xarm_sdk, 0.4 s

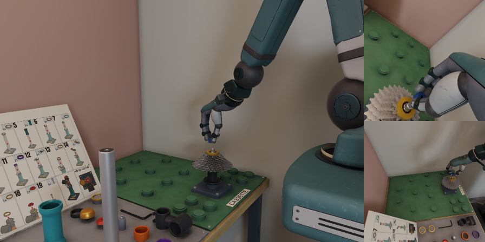R 453 -125 171, 8 -3 -100, 94 -34 9, 11, tips 15 32 124, 21 57 125, 4 60 125. Base. Camera 4 632 405, 58 -79 -20, -81 -59 -1
arm.set_servo_cartesian([453.3, -125.2, 171.4, 175.0, 0.1, 70.3])
arm.set_gripper_position(96)
arm.move_thumb(15.3, 32.5, 124.3)
arm.move_index(21.5, 56.8, 125.2)
arm.move_middle(4.0, 59.8, 125.1)
base.move(0.0, 0.0, 0.0)

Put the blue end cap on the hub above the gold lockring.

arm.set_servo_cartesian([447.0, -123.0, 156.9, 175.3, 0.2, 70.2])
arm.set_gripper_position(0)
arm.move_thumb(15.5, 40.8, 122.1)
arm.move_index(21.1, 52.7, 124.0)
arm.move_middle(4.4, 56.6, 124.0)
